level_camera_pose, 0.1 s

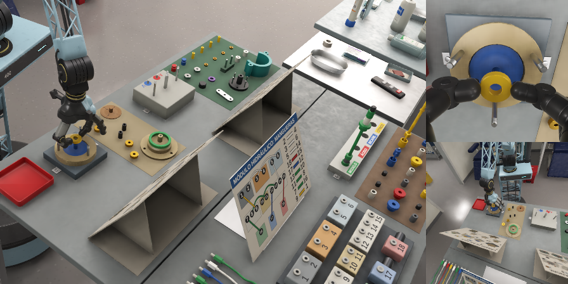R -251 1154 1200, 0 100 0, 57 1 82, 33, tips 0 -30 158, 30 95 176, 0 26 160, -30 95 176. Base. Camera 1239, 12 67 74, 98 -18 0
R437788550500600500557501582033t500500500i500500500m500500500r500500500 B500500500

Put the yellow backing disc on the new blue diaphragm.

R437790550500600499557501582018t500505498i500501499m500493497
